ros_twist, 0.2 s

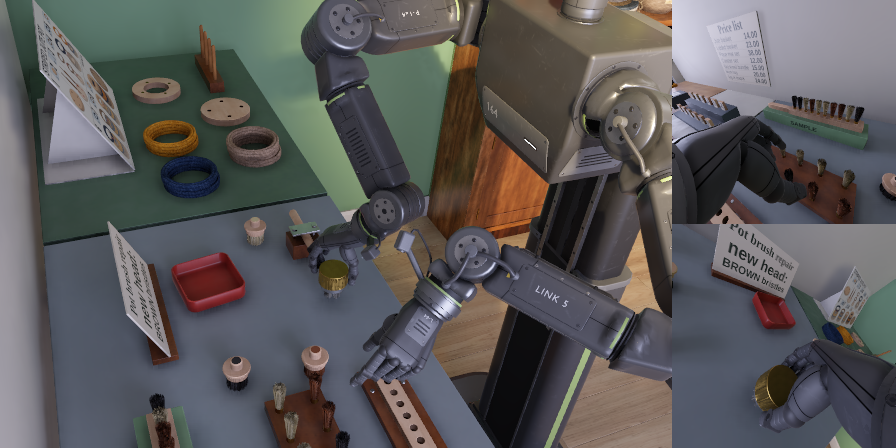R 412 -24 919, -1 0 -100, 68 -73 -1, 58, tips 13 4 105, 17 75 106, 3 75 106, -10 75 102, -22 74 92. L 482 269 1029, 44 -33 -84, -61 -79 0, 33, tips 13 -8 105, 13 -71 106, 5 -37 62, -9 -33 55, -18 -33 50. Base. Camera 757 801 1707, -31 -74 -60, -94 34 6

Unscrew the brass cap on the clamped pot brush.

right_twist: {linear: {x: -0.001, y: -0.003, z: 0.000}, angular: {x: 0.01, y: -0.01, z: -2.07}}
right_gripper: {position: 0.058}
right_thumb: {thumb_x: 0.000, thumb_y: 0.000, thumb_z: 0.000}
right_index: {index_x: 0.000, index_y: 0.000, index_z: 0.000}
right_middle: {middle_x: 0.000, middle_y: 0.000, middle_z: 0.000}
right_ring: {ring_x: 0.000, ring_y: 0.000, ring_z: 0.000}
right_little: {little_x: 0.000, little_y: 0.000, little_z: 0.000}
left_twist: {linear: {x: 0.000, y: -0.002, z: 0.000}, angular: {x: 0.00, y: 0.00, z: 0.00}}
left_gripper: {position: 0.033}
left_thumb: {thumb_x: 0.000, thumb_y: 0.000, thumb_z: 0.000}
left_index: {index_x: 0.000, index_y: 0.000, index_z: 0.000}
left_middle: {middle_x: 0.000, middle_y: 0.000, middle_z: 0.000}
left_ring: {ring_x: 0.000, ring_y: 0.000, ring_z: 0.000}
left_little: {little_x: 0.000, little_y: 0.000, little_z: 0.000}
cmd_vel: {linear: {x: 0.000, y: 0.000}, angular: {z: 0.00}}
